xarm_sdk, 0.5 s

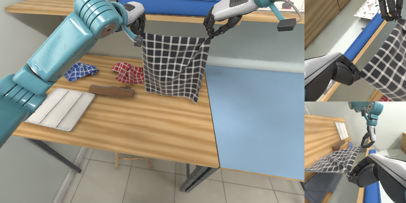R 650 -122 1143, 56 0 -83, 6 100 4, 0, tips 17 41 123, 21 56 125, 4 56 125. L 652 133 1129, 57 0 -82, -80 25 -55, 0, tips 14 -44 123, 20 -55 125, 4 -52 123. Base. Head 9 49. Camera 156 12 1331, 65 10 -75, 15 -99 0
right.set_servo_cartesian([650.2, -121.7, 1143.4, 177.2, 34.0, 175.1])
right.set_gripper_position(0)
right.move_thumb(16.6, 41.1, 123.3)
right.move_index(21.4, 56.2, 125.3)
right.move_middle(4.1, 56.0, 125.2)
left.set_servo_cartesian([651.5, 133.2, 1128.7, -146.2, 8.2, -101.9])
left.set_gripper_position(0)
left.move_thumb(14.5, -44.2, 122.6)
left.move_index(20.1, -55.3, 124.8)
left.move_middle(4.1, -52.1, 123.4)
base.move(0.0, 0.0, 0.0)
head.move(8.7, 48.8)

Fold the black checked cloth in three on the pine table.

right.set_servo_cartesian([657.3, -121.3, 1128.0, 175.6, 34.0, 172.4])
right.move_thumb(16.4, 46.8, 121.3)
right.move_index(21.0, 50.7, 123.4)
right.move_middle(4.3, 53.4, 124.2)
left.set_servo_cartesian([661.3, 134.0, 1119.9, -146.3, 8.1, -102.1])
left.move_thumb(16.9, -57.7, 117.5)
left.move_index(19.7, -43.2, 119.7)
left.move_middle(4.4, -49.3, 122.0)
base.move(0.0, -0.1, 0.0)
